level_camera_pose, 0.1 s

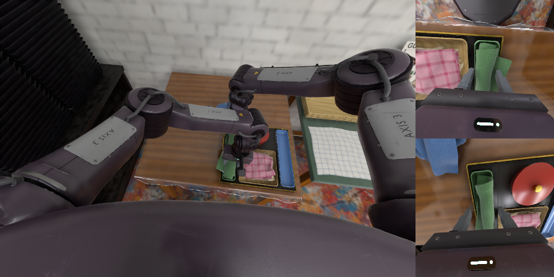R 116 633 401, -1 100 -7, 99 0 -13, 62. L 103 676 265, -11 99 2, -98 -11 16, 50. Base. Head 3 60. Camera 1432, 0 87 50, 100 0 0
R529658350499600493599500487062 L526669316489599502402489516050 B500500500 E500500

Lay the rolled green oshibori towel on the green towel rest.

L526670316489599502402489516050
